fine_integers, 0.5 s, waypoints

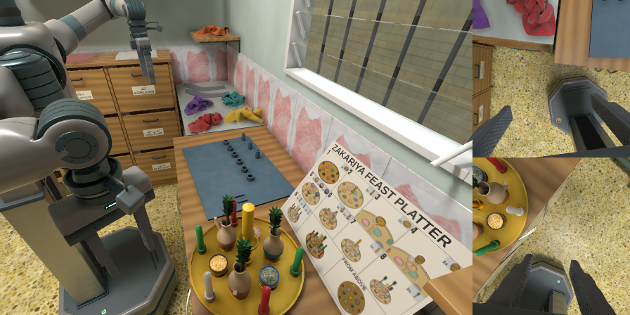R 165 -621 236, 0 1 -100, -96 -26 0, 60. L 415 195 326, 0 0 -100, 0 -100 0, 128. Base. Camera 204 -938 633, 42 70 -57, 86 -51 0
16471,-62120,23617,-24925,19028,18,5973,41487,19542,32566,-31404,-16,22,12800,0,0,0

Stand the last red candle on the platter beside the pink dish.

15409,-63116,23417,-24949,19034,-33,5972,41536,19608,32556,-31408,-15,2,12800,-14,-17,-4
